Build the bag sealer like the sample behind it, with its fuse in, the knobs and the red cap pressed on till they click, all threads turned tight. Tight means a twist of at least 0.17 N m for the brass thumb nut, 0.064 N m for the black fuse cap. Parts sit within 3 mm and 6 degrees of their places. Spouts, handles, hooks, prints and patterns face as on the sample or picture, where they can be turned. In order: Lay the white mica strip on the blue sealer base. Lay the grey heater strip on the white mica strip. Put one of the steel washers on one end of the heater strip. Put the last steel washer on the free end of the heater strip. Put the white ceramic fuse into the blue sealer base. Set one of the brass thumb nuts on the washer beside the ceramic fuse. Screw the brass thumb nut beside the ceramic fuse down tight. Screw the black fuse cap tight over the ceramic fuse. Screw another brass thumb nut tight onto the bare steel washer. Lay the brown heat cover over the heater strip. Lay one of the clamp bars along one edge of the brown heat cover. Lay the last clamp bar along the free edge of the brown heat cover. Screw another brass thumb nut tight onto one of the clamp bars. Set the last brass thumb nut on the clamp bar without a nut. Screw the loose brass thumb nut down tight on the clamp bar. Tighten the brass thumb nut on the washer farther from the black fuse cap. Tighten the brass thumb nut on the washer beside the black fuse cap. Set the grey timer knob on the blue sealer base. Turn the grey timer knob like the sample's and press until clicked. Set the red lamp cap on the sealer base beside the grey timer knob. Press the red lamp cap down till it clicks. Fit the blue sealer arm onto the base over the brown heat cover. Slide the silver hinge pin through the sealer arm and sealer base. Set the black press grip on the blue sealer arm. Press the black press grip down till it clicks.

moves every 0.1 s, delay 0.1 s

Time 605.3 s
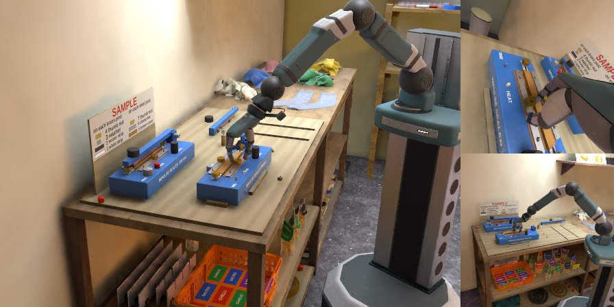C522 R509652622500600500406500465015t515527624i514569626m507544574e601546660

R486501490500499500500i501499500
R499500490500498500500i500501500
R506499489500498501500
R505500487500498501500t503503500i500501500
R502500485500498500500t505504500
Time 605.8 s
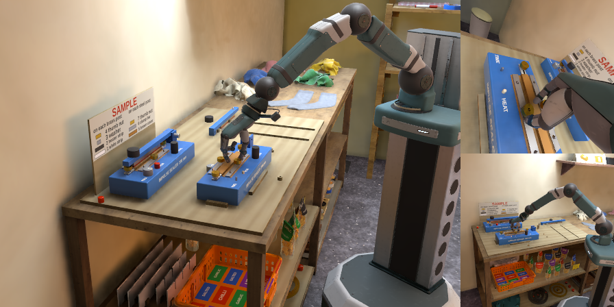C522 R505652618500600500407500463017t512523624i515567625m507544574e598550659

R502500486500498500500t506507499
R511500495t505509499
R520500506t503509499
R515499510t500502500
R501499510500502500500t498498500
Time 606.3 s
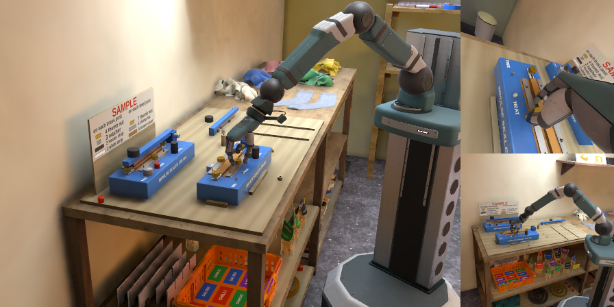C522 R510652615500600500408500461012t517528624i515567625m507544574e601547658

R493501511
R493500515500503500500i499499500
R497500517500503500500
R498500514i499495499
R489500504i500494499
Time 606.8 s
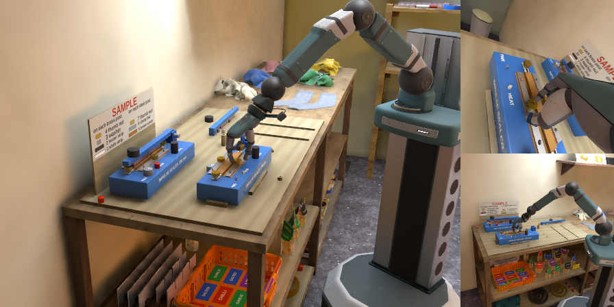C522 R509652621500600500407500464016t515527624i515572626m507544574e601546660

R480500494i501495499
R486501490i501499500
R499501490500499500500i500501500
R506499489500498500500
R506500487500498500500
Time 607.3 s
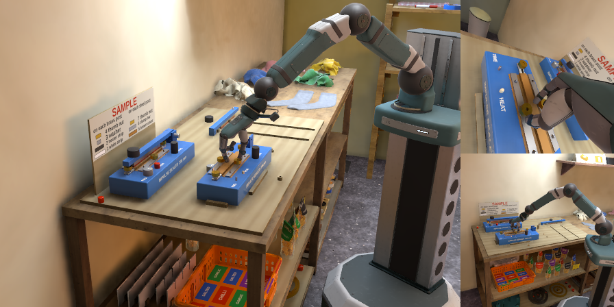C522 R504652619500600500407500464016t512524624i516566625m507544574e598550659

R502500485500498500500t505505500
R502500486500498501500
R511500495t505509499
R520500506t503508499
R514499511500501500500t500502500
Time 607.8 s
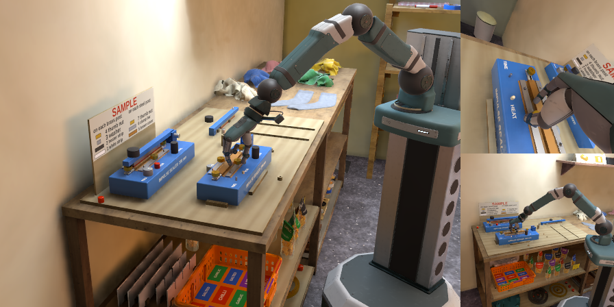C522 R507652614500600500408500461014t517526625i515567625m507544574e600549657

R501499509t498498500
R496501505
R497500504
R499499504500501500500
Ri499498500
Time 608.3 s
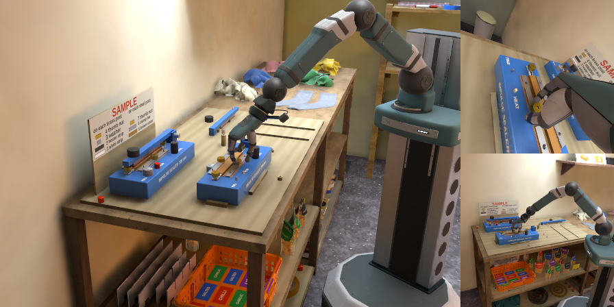C522 R510652617500600500408500461015t516527624i515569626m507544574e601546658

Ri499497500
R500500501
Ri500495499
R500501503
R498500509500502500500i500495499
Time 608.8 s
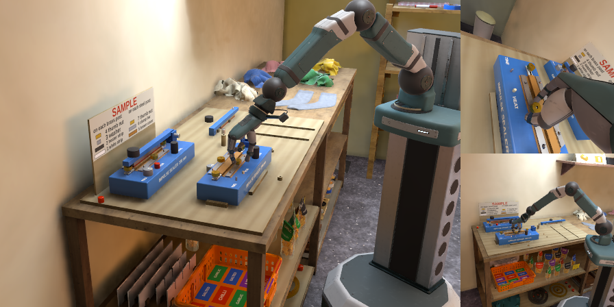C522 R510652617499600500408500462015t516527624i515570626m507544574e601546658

R497500513i500494499
R498500516500503499500
R497500513i501492498
R487500503i501492498
R480501493i501494498
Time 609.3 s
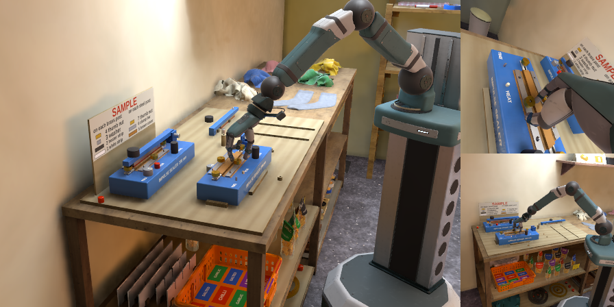C522 R508652622500600500406500465014t516527624i515568625m507544574e601546660

R488501490500499500500i500500501
R501500490500498500500i500504501
R507499489500498501500
R505500486500498501500
R502500485500498500500t506504500
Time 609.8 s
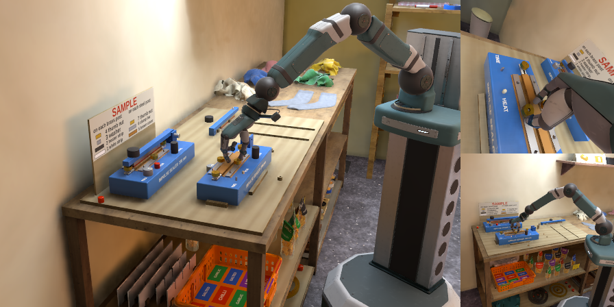C522 R505652618500600500407500463017t511523624i515566625m507544574e598550659

R504500488500498500500t506507500
R513500497t505509499
R520499507t502508499
R512499510500501500500t499501500
R499500510500502500500t498498500
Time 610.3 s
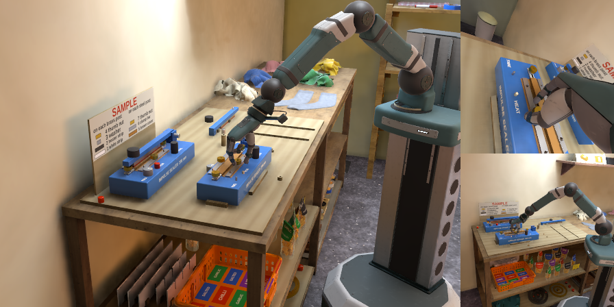C522 R510652615500600500408500461012t517529624i515567625m507544574e601547658

R493501512500503500500
R494500515i499499500
R497500517500503499500i499497500
R496501513i499494499
R486501502
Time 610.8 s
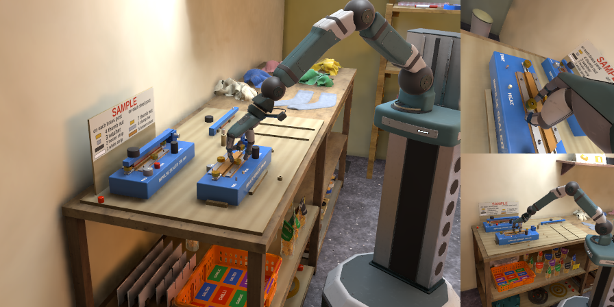C522 R509652621500600500407500464016t516527624i515572626m507544574e601546660

R480500493
R489500490500499500500i501500500
R502499490500498501500i500501500
R506499489500498501500
R505500486500498500500
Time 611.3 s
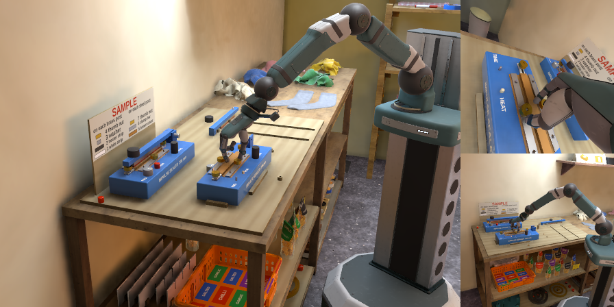C522 R504652619500600500407500464017t513524624i515567625m507544574e598550659

R502501485500498500500t505505500
R503501488500498500500t506507499
R513500498t504509499
R520500507t502508499
R512499510500501500500t499501500
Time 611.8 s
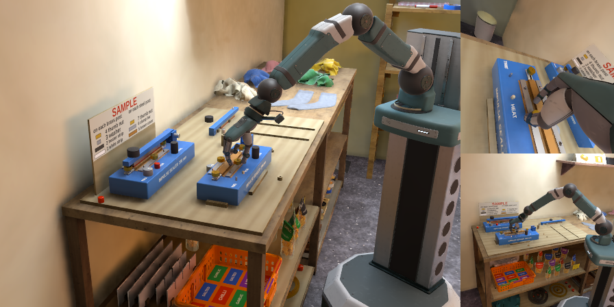C522 R508652614500600500408500461014t517527624i515567625m507544574e600549657

R499500510500502500500t498498500
R493501512500502500500i500499500
R494500515500503500500t499498500
R498500517500503500500i500496500
R496500513
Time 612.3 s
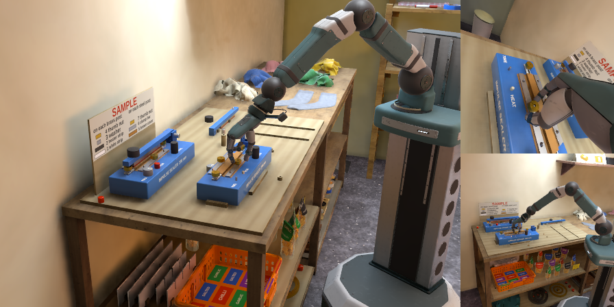C522 R509652619500600500407500463016t515527624i515572626m507544574e601546659

R486500502i500493499
R480500493i500495499
R489501490i500499500
R502500490500499500500i500501500
R507499488500498500500i500502500
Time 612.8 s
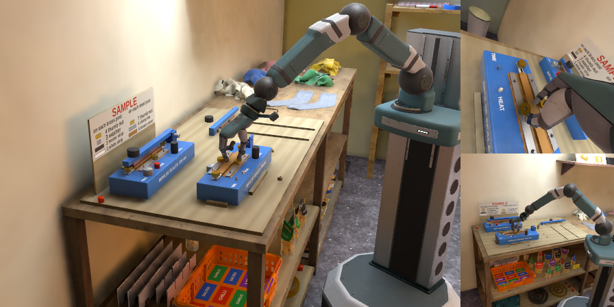C522 R503652620500600500406500465015t513524624i515565625m507544574e598550659

R505500486500498500500t505503500
R502500485500498500500
R503500488500498501500t507507500
R513501498t505508499
R520501507t503507499
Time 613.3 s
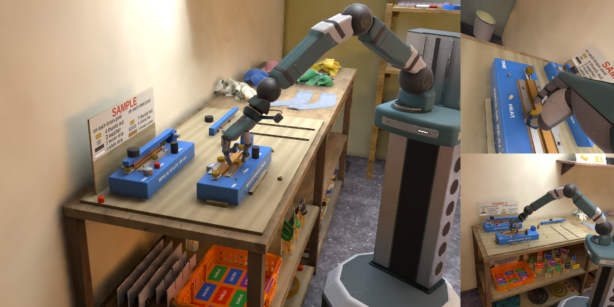C522 R506652614500600500408500461017t516523625i515567625m507544574e599550657

R512499510500501500500t499501500
R499500510500502499500t498498500
R493501512500502499500t497498500
R494500515500503500500
R497500518500503500500t499499500i499497500
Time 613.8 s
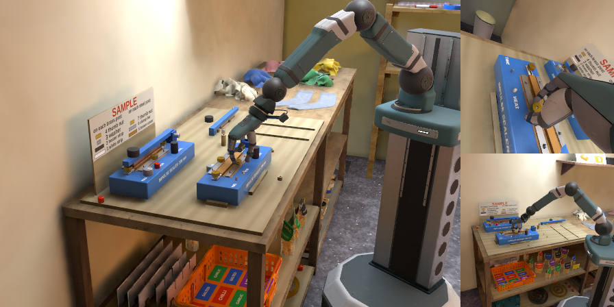C522 R510652617500600500407500462015t516527624i516570626m507544574e601546659

R499500513i500494499
R497500497500499500500i500493499
R494500485500498500500i500495499
R496500487
R499500495
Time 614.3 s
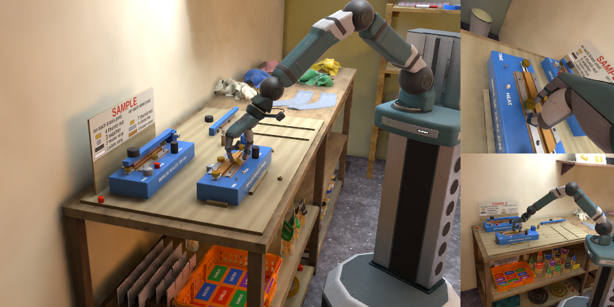C522 R507652619500600500407500464014t515526624i515567625m507544574e600547659

Ri500501500
Ri500502500
hold
R500501500
R500501500
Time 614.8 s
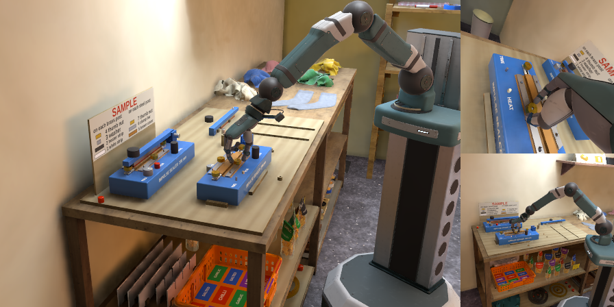C522 R507652618500600500407500463014t515526624i515567625m507544574e600548659

hold
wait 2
Rt500505500i500496500
hold
hold
Rt500501500i500499500
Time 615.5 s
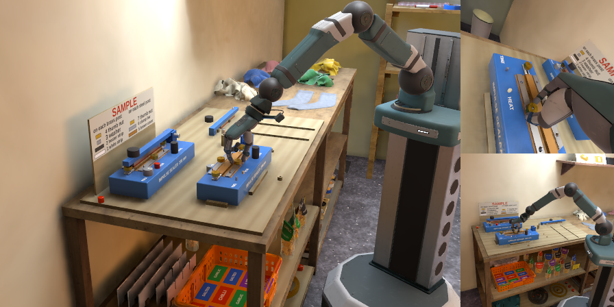C522 R507652618500600500407500463011t515528625i515565625m507544574e600548659

Rt500506499i501495499m500500499
Rt501511497i502490497m500500497
Rt501514496i502488496
Rt501513496m500500497
Rt501513496i502488497m500500497
Rm500500497
Rm500500497
hold
Rm500500497
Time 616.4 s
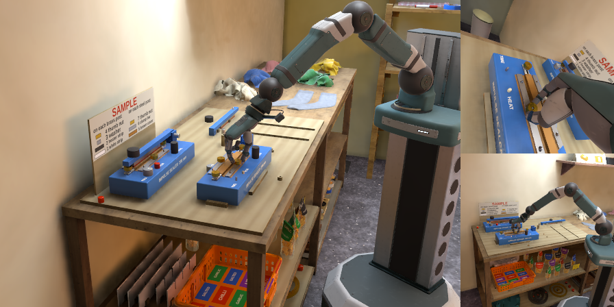C522 R507652618500600500407500463009t516530624i516563625m507544567e600548659

hold
Rm500500497
hold
hold
Rm500501499
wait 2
Rt501510497i501490497m500500501
Rt500498500i500502500m500499502
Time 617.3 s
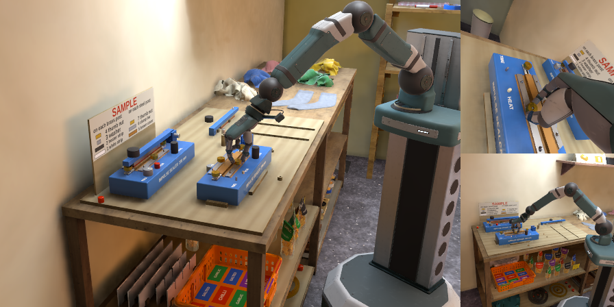C522 R507652618500600500407500463010t516529624i516563625m507545563e600548659

Rt499495500i501505500m500499503
Rt495497500i505504500m500500503
Rt489501500i510500500
Rt486505500i513495500m500500502
Rt488507500i511493500
Rt497509499i504492499m500500502
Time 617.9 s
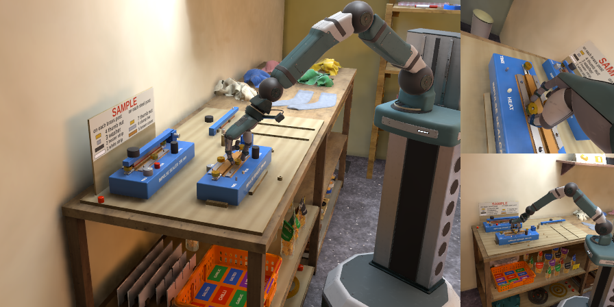C522 R507652618500600500407500463012t505527624i526565625m507544567e600548659

Rt505512499i496489498
Rt511514498i492486496
Rt513509499i494490497m500500501
hold
Rt512509498i494491496
